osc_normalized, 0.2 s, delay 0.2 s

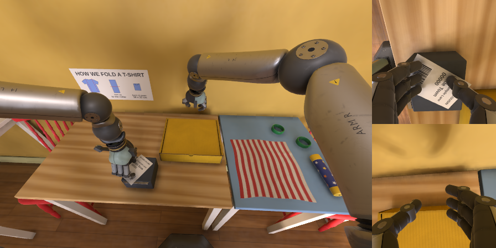R 739 -24 154, 47 0 -88, -1 -100 -1, 40, tips 0 -30 145, 23 27 147, 0 28 146, -23 28 146. L 407 238 94, -1 0 -100, 99 -15 -1, 40, tips 0 30 145, 23 -28 147, 0 -28 147, -23 -28 146. Base. Head 2 46. Camera 136 4 633, 69 2 -72, 3 -100 0

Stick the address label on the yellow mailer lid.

[0.000, 0.000, 0.000, 0.000, 0.000, 0.000, 0.35, 0.000, 0.000, 0.000, 0.000, 0.000, 0.000, 0.000, 0.000, 0.000, 0.000, 0.000, 0.000, 0.005, 0.017, 0.000, 0.011, 0.002, 0.073, 0.37, 0.000, 0.000, 0.000, 0.000, 0.000, 0.000, 0.000, 0.000, 0.000, 0.000, 0.000, 0.000, 0.000, 0.000, 0.000, 0.000, 0.000]
